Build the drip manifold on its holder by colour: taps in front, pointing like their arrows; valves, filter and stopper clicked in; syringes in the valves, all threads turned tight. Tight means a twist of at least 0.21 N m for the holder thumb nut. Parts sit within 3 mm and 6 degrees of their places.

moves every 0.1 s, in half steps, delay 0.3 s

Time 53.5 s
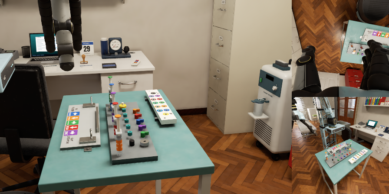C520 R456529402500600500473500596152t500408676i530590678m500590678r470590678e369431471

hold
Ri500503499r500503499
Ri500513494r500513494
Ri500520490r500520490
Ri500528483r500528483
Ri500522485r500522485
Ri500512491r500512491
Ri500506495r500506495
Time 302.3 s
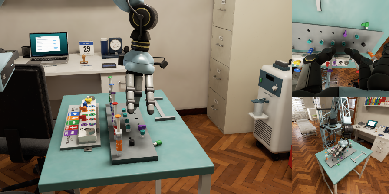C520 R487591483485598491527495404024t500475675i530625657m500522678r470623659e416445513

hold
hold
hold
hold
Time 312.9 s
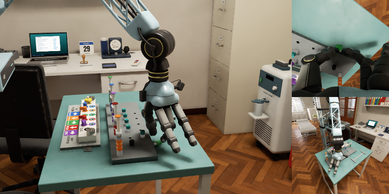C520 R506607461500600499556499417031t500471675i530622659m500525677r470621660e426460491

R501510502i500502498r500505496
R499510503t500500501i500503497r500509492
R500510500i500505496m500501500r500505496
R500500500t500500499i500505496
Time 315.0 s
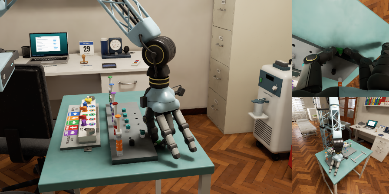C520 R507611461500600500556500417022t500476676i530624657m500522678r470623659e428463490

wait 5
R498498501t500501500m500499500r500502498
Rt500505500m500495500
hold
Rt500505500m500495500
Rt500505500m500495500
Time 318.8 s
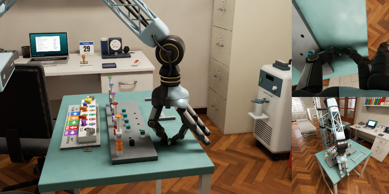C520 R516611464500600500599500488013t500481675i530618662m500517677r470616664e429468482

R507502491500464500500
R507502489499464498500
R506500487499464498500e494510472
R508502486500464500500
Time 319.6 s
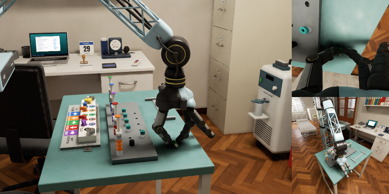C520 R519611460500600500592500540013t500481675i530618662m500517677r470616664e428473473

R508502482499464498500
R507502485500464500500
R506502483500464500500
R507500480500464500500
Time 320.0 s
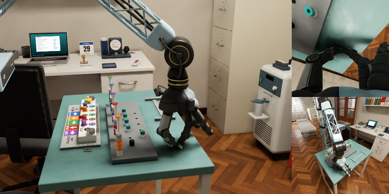C520 R521611457500600500577500563013t500481675i530618662m500517677r470616664e427475469

R507500478500464500500
R509502478500464500500
R509502478499464498500
R509500478499464498500
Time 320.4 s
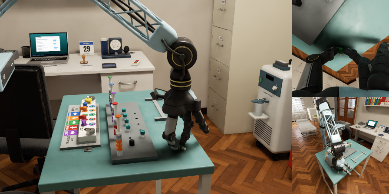C520 R522611453500600500560500580013t500481675i530618663m500517677r470616664e427478465

R508500476500464500500
R508502476500464500500
R508502476500464500500
R507500474500464500500e495524474
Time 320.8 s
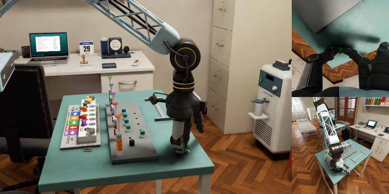C520 R524611448500600500537500593013t500481675i530618663m500517677r470616664e426481461

R509502473500464500500
R508500471499464498500
R508500471499466498500
R508502471500472500500
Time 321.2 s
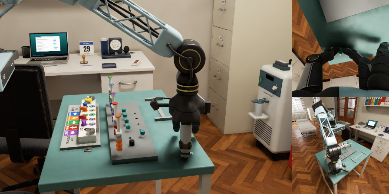C520 R526611443500600500510500599013t500481675i530618663m500517677r470616664e425486456

R507502472498480501500
R504500482498488501500
R502500493
hold
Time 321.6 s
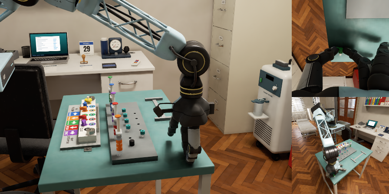C520 R528611437500600500486500599013t500481675i530618663m500517677r470616664e425492452

hold
R500500496
R501502491500498500500
R501502487500496500500
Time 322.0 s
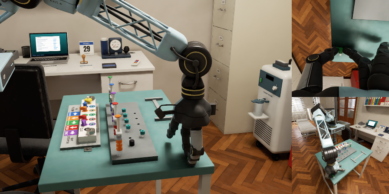C520 R528611436500600500484500599013t500481675i530618663m500517677r470616664e425492451

R501500487500494500500
R501500487
R502500489500496500500
R502500493
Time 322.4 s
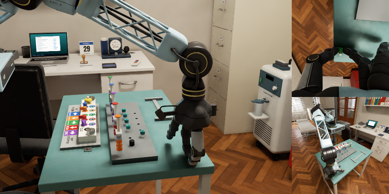C520 R528611433500600500481500598013t500481675i530618663m500517677r470616664e425493451

R501502497
hold
R500500500
hold
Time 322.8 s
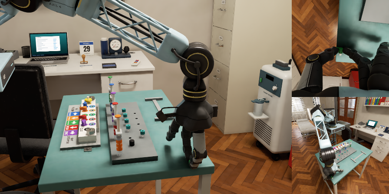C520 R529611432500600500479500598013t500481675i530618663m500517677r470616664e425494450

hold
Ri500503497r500505496
Rt500497500i500504496m500501500
Rt500493501i500505496m500507501r500505496
Rt500490501i500509492m500510501r500505495
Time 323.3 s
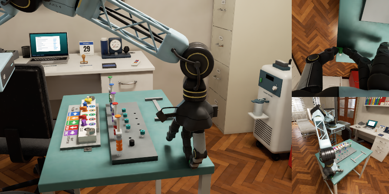C520 R529611431500600500479500598013t500481675i530618663m500517677r470616664e425494450

Rt500490500r500504496
R500500500i500505496m500505500r500504496
Rt500497500
hold
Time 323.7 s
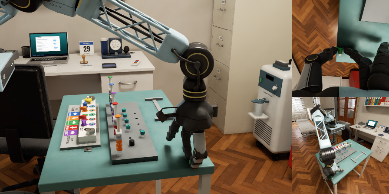C520 R529611431500600500479500598023t500476676i530621661m500522678r470621660e425494450

hold
R500494500
R500490500r500505496
R500484500
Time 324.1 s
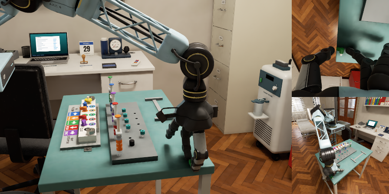C520 R529612431500600500479500598034t500470676i530625657m500527678r470621660e425494450

R500480500501500497500
R499470498506502493500r500501499
R497464497511504489500
R495474493520510480500
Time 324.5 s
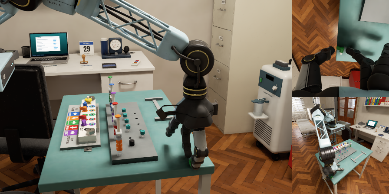C520 R529609431500600500479500598034t500470676i530625657m500527678r470625657e425493450

R495488491529512470500
R493498488533512462500
R493500488532512460500e402524404
R493504492531510458500e400542403
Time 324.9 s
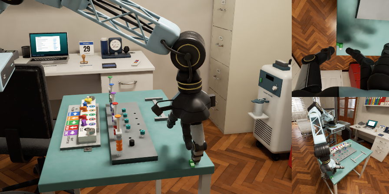C520 R529604431511599510484492598034t500470676i530625656m500527678r470625656e418489445

R493508492529508459500
R495514491522504466500
R496520495512502476500
R498520501508502486500
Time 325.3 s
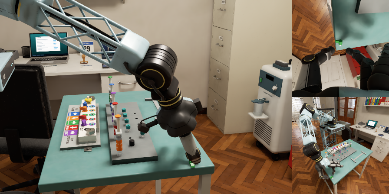C520 R528604430539588529487475596034t500470676i530625656m500527678r470625656e400493427

R500514500
R500506500
hold
hold
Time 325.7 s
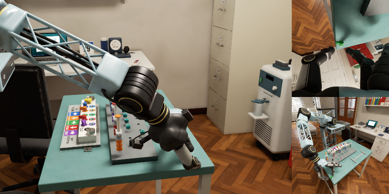C520 R528607429552578535485468594034t500470676i530625656m500527678r470625656e389503417

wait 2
R500502504
R498504507
R496510508500502500500
R498514505
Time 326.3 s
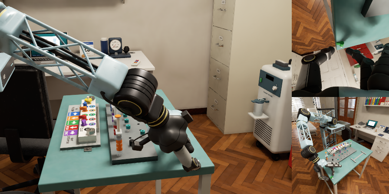C520 R528608429552578535485468594034t500470676i530625656m500527678r470625656e388504416

R499516503498502501500
R501516502
R501514502
R500512500
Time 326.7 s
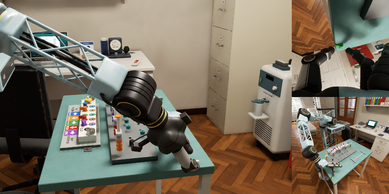C520 R527610430552578535485468594034t500470676i530625656m500527678r470625656e388504416

R499506498
R499502496
R500500494
hold
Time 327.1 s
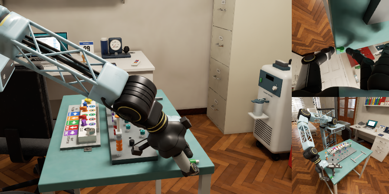C520 R527613431552579534486469594034t500470676i530625656m500527678r470625656e389505416

hold
hold
R500500500t500504500m500496500
Rt500505500m500495500
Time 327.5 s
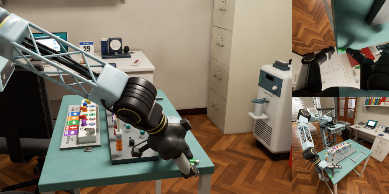C520 R527613430552579534486469594034t500470676i530625656m500527678r470625656e389506416

Rt500505500m500495500
Rt500505500m500495500
Rt500505500m500495500
Rt500501499i500499501m500498499r500499501
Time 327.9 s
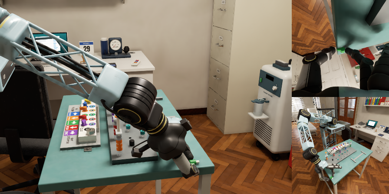C520 R528613430552579534486469594027t500473676i530625656m500524678r470625656e389506416

Rt500502499i500496504m500496498r500496503
Ri500494505r500495504
Rt500503499m500495499r500495504
Rm500496499r500494505
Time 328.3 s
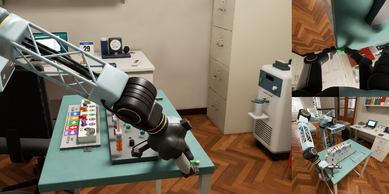C520 R528613430552579534486469594024t500475676i530624657m500522678r470624658e389506416

Ri500496503
hold
hold
Rt500502500i500499500m500498500
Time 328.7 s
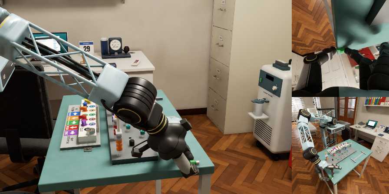C520 R528613430552579534486469594023t500475676i530618662m500522678r470617663e389506416

R500498500502500499500t500499500i500502498m500499500r500501499
R500500500m500501500
R500502500t500499500
R501504502t500499500m500501500
R499504503t500498500m500502500
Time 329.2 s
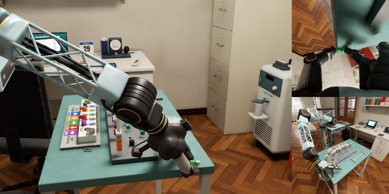C520 R528613430552578534486469594024t500475676i530616664m500522679r470616664e389506416

Rt500497500m500503500
hold
R501500502i500501500m500502500r500501499
Ri500504497r500504497
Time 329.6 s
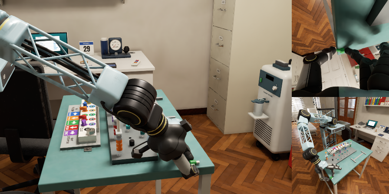C520 R528614430552578534486468594027t500474676i530618662m500524678r470617663e389507416

Ri500504497r500506495
Rt500504500i500505496m500495500r500507494
R500500500498502501500t500506500m500494500r500505496
Rm500494500
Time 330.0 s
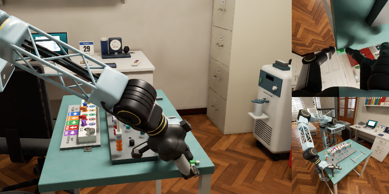C520 R528614430552578534486468594032t500471676i530620661m500526678r470619662e389507416

Rt500506499m500493499
Rt500502499m500495498r500499501
Rt500502499i500497502r500497503
Ri500496503r500496504
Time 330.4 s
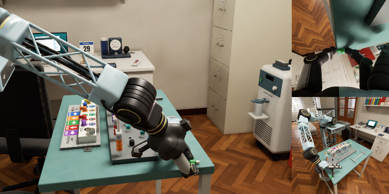C520 R528614430552578534487469594025t500475676i530625657m500523679r470625656e389506416

Ri500496503r500496504
R500500500i500494505
R500498500500500500500
R500496500
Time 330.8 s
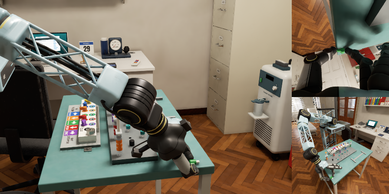C520 R528614430552578534487469594024t500476676i530621660m500524679r470622660e389506416

R499494503i500497502r500499501
R498492507
R498488511
R497486514
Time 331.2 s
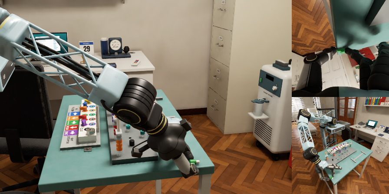C520 R528613430552578534487469594024t500476676i530616664m500523678r470620661e389505416

R496484518
R496482523
R498482522
R497484520
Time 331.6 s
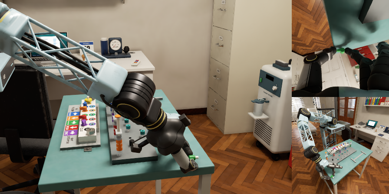C520 R527611433552578534487469594024t500475676i530614665m500523678r470619662e389502417

R498490511
R499494503
hold
hold
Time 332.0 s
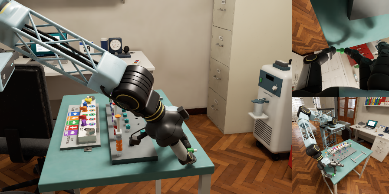C520 R526608436552578533487469594024t500474676i530614665m500522678r470619662e388499418

hold
R500490500
R499478503
R492462512498506507500
R484454525497514516500
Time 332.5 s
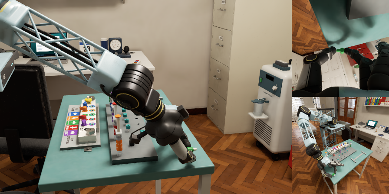C520 R526607437552578534487469594024t500475676i530614665m500522678r470619662e388498418

R477462541495520527500e530398570
R467480549494526536500e546398588
R463492555495530543500
R459494560496532546500
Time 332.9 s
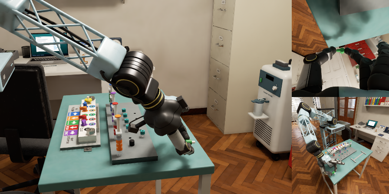C520 R524601439550581531493469595024t500475676i530614665m500522678r470619662e389488423

R457496561497534548500
R454498560500534551500
R454500560503530552500
R454500560506528551500
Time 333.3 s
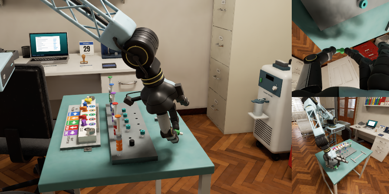C520 R516598449530593519521474594024t500475676i530614665m500522678r470619662e399469442

R454502560508528550500
R453504558512528549500
R455506555514526548500
R454508554518522547500
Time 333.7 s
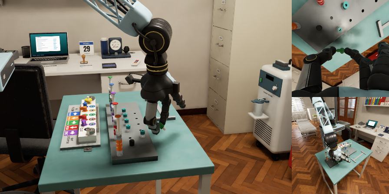C520 R506598462500598517550485586024t500475676i530614665m500522678r470619662e411464458

R458514548519518540500
R468522535516514530500
R482522522511508519500
R493518511505504509500
